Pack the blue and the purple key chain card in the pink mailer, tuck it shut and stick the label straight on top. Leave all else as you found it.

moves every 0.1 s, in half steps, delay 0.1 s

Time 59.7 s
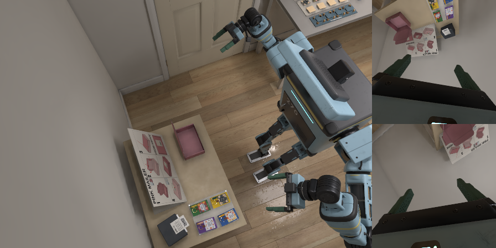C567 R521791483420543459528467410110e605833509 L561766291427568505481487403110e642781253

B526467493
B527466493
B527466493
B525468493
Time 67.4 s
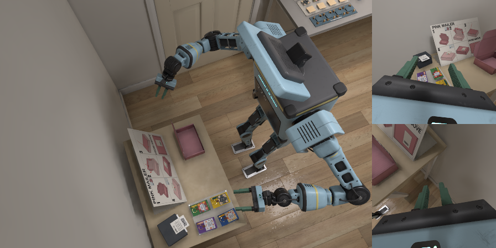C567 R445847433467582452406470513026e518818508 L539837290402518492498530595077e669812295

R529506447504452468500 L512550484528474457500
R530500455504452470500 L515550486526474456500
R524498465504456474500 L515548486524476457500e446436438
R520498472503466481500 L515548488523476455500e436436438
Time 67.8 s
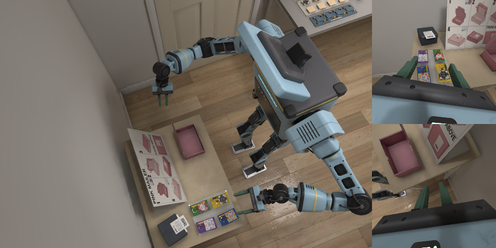C567 R451848423505587450403492478026e509814493 L542848287415550482485512598077e661801283

R512498484503480489500 L517548487523476453500e435452451
R505500495501492496500 L519546487523476453500e448498476
L520544489520478451500e458540497
L521546492520482451500e455554503
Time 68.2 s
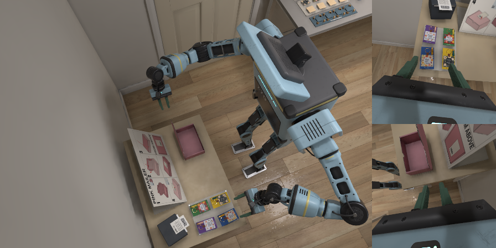C567 R453848420518587453406500465026e506813489 L546858284441578480470502595077e650799277

L517538495518484458500e455546503
L514532496516486465500e460538504
L508518498509492479500
hold
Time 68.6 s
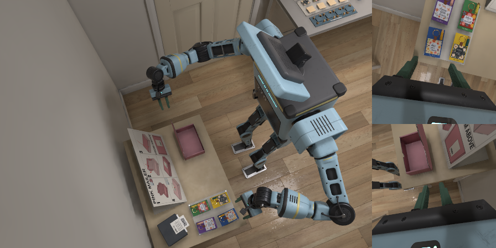C567 R453847420517587453406500465026e506813489 L549865283467593486460499592077e642807277

L502502501499500498500
hold
hold
hold
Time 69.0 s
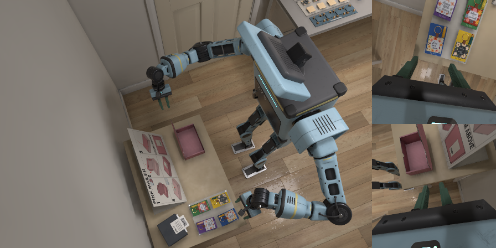C567 R453848420517587453406500465026e506813489 L549866283469594486460500592077e642807277

L486512493
L469524485
L454536481
L447542479
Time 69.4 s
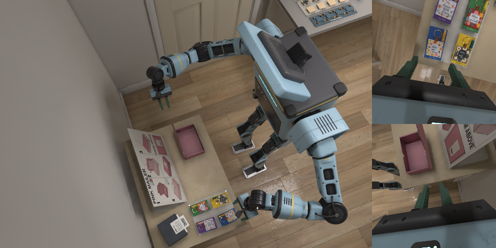C567 R453847420517587453406500465026e506813489 L543870280469594487460500592077e637814279

L451542480
L462540483
L475538490
L484534494
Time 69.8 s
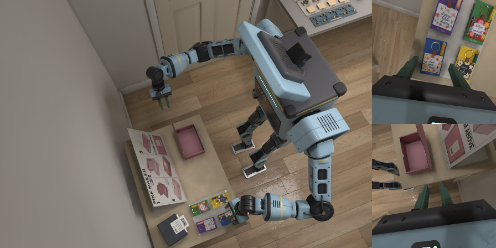C567 R453847420517587453406500465026e506813489 L535879277469594487460500591077e629821283

L490526494
L493520496
L498512499
hold
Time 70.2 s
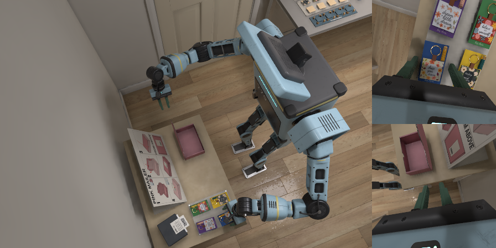C567 R453847420517587453406500465026e506813489 L533884276469594486460500591077e627824285

hold
L500500500500500500493
hold
L500500500500500500493
L500500500500500500493
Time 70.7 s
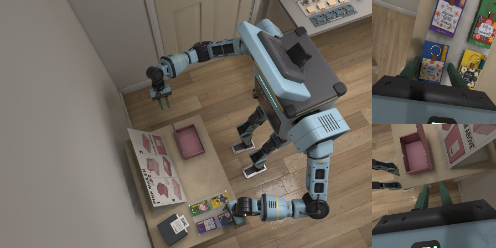C567 R453847420517587453406500465026e506813489 L533884276469594486460500591066e627824285

L500500500500500500493
L500500500500500500493
L500500500500500500493
hold
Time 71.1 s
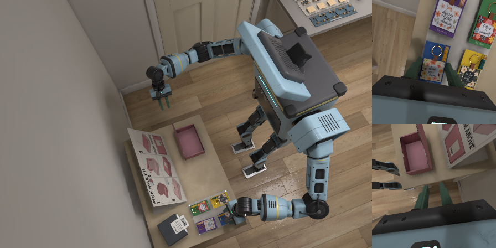C567 R453847420517587453406500465026e506813489 L533884276469594486460500591057e627824285

hold
L500500500500500500493
L500500500500500500504
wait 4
L499480504
L498456509
L495438514
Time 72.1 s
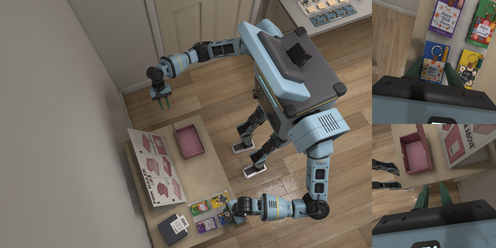C567 R453847420517587453406500465026e506813489 L533879277469594486460500591057e628822284

L493432522
L490438540
L486454557
L481474577500502500500
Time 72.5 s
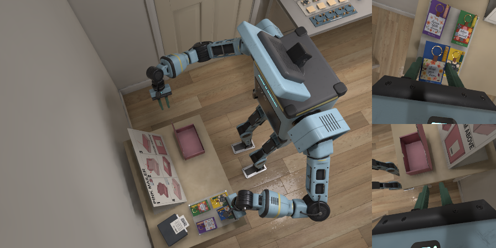C567 R453847420517587453406500465026e506813489 L531867285469594486460500592057e625821283

L476484591
L474490598501502502500
L475490600
L476492599500502500500
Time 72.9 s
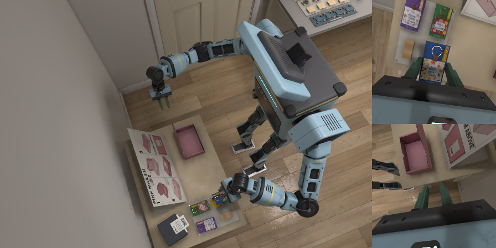C567 R453848420517587453406500465026e506813489 L526864305468594487461500592057e615829289

L476490599500504500500
L476490599
L475492602500502500500
L475492602500502500500e437522552
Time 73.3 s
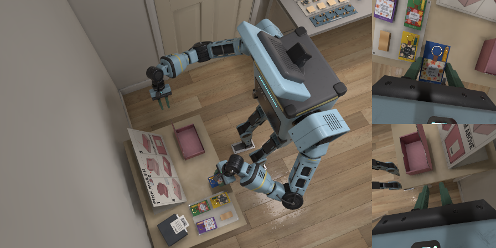C567 R453847420517587453406500465026e506813489 L520862327468594487463500593057e602836299

L476492599e438518554
L476492599501502502500e439516559
L476492599501504502500
L479492584
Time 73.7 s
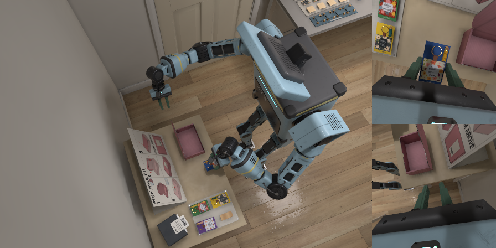C567 R453848420517587453406500465026e506813489 L515861348468594488465500594057e589839312

L486494564
L493496535
L497498511
hold
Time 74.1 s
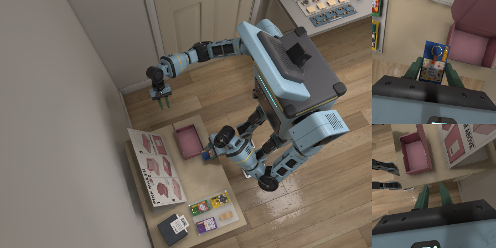C567 R453847420517587453406500465026e506813489 L513860357468594488465500594057e584840318

hold
hold
L484504517
L465510538
L448512555
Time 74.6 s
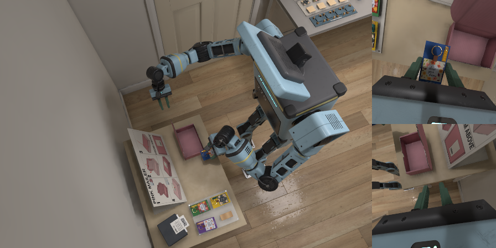C567 R453847420517587453406500465026e506813489 L510861359468594488465500594057e581840321

L439514566
L434514571
L432516572
L432516572e447470566
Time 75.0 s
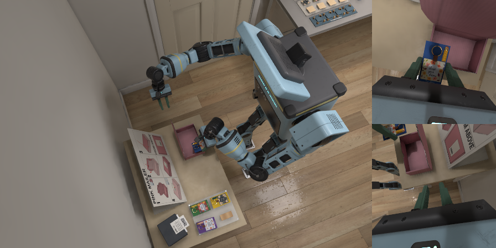C567 R453847420517587453406500465026e506813489 L497864373468594488465500594057e569837336

L434516571501502502500
L438520564
L448530555
L465548534
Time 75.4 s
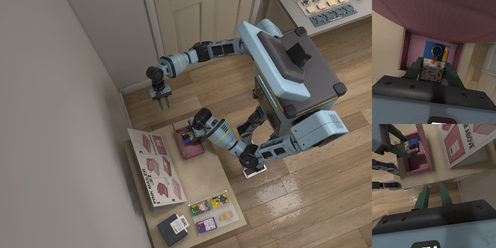C567 R453848420517587453406500465026e506813489 L483868387468594488465500594057e560830349

L481564515
L495568503
L498558501
L500540500
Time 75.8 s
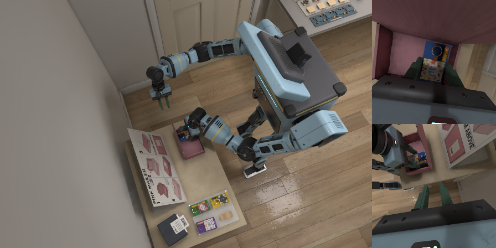C567 R453848420517587453406500465026e506813489 L479881391468594488465500594057e561831354

L500526500
hold
L500504500500500500510
L500500500500500500507
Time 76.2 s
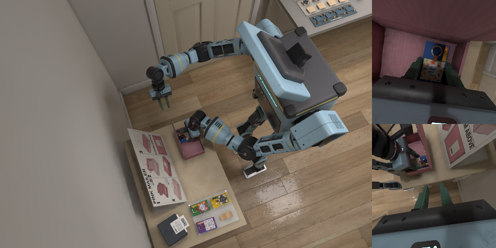C567 R453847420517587453406500465026e506813489 L479886391468594489465499594057e562831354

hold
hold
hold
hold
L499474498
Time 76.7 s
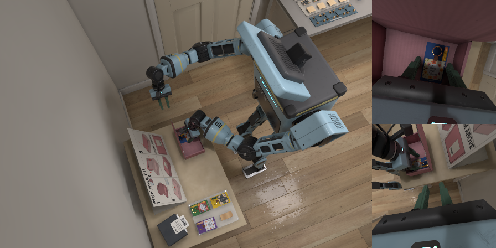C567 R453847420517587453406500465026e506813489 L479886391468594489465499594064e562831354

L499444498
L499418498e483484484
L503410495499500498513e480482480
L508420477e488490470
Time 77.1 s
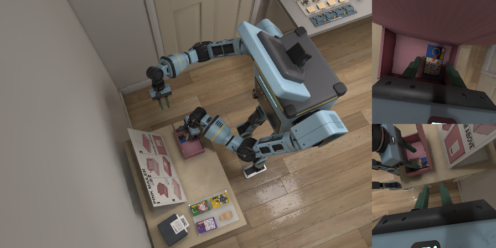C567 R453847420517587453406500465026e506813489 L479870390467594489466499594066e559829351

L515446455
L522470428498500501500
L530492409
L534504400500502500500
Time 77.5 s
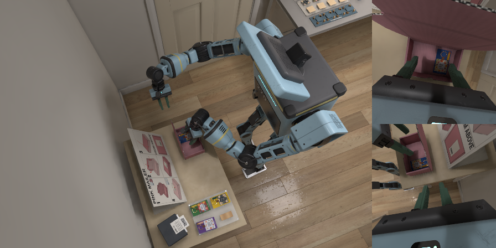C567 R453847420517587453406500465026e506813489 L484862376467594488466500594077e563831339

L534506400
L534504400e545512420
L534504400498500501500e548506421
L532504401e550504425
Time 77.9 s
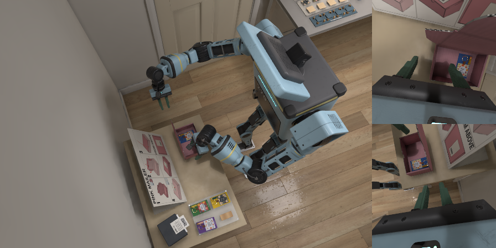C567 R453847420517587453406500465026e506813489 L492863355466593488467500594077e573835322

L534506400500502500500
L532504401
L533504398
L534504400
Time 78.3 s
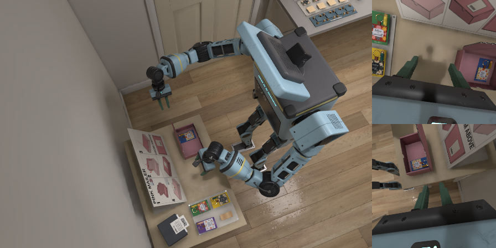C567 R453847420517587453406500465026e506813489 L499864333465593489468500595077e585835307

L534504400500502500500
L532504401
L534506400
L534504400498500501500
